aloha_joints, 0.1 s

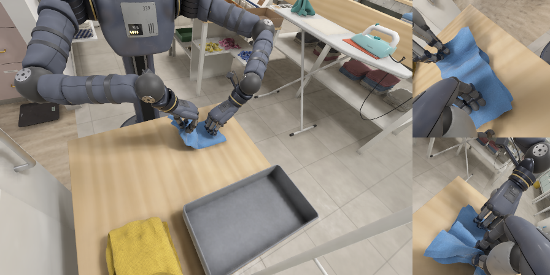R joints 70 24 -71 90 90 -68 -31, 512 23 887, 0 0 -100, -1 100 0, 0, tips 15 39 125, 21 53 126, 1 52 126, -13 47 122, -27 49 110. L joints 77 50 -91 94 108 -58 -54, 506 170 817, 0 7 -100, 0 100 7, 40, tips 15 -19 124, 21 -74 125, 4 -75 125, -13 -75 121, -28 -76 109. Torso joints 627. Base. Camera 929 -160 1389, -52 36 -77, 44 89 12
[1.352, 0.867, -1.595, 1.643, 1.881, -1.012, -0.949, 0.42, 0.015, -0.019, 0.124, 0.021, -0.074, 0.125, 0.004, -0.075, 0.125, -0.013, -0.075, 0.121, -0.028, -0.076, 0.109, 1.230, 0.413, -1.231, 1.566, 1.575, -1.195, -0.539, 0.00, 0.015, 0.039, 0.125, 0.021, 0.053, 0.126, 0.001, 0.052, 0.126, -0.013, 0.047, 0.122, -0.027, 0.049, 0.110, 0.627, 0.000, 0.000, 0.000]

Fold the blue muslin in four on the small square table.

[1.344, 0.905, -1.586, 1.633, 1.901, -1.032, -1.000, 0.42, 0.015, -0.019, 0.124, 0.021, -0.074, 0.125, 0.005, -0.075, 0.125, -0.013, -0.075, 0.121, -0.028, -0.077, 0.109, 1.222, 0.379, -1.247, 1.540, 1.555, -1.173, -0.535, 0.00, 0.021, 0.083, 0.099, 0.018, 0.027, 0.113, 0.005, 0.039, 0.119, -0.013, 0.047, 0.122, -0.027, 0.049, 0.110, 0.627, 0.000, 0.000, 0.000]
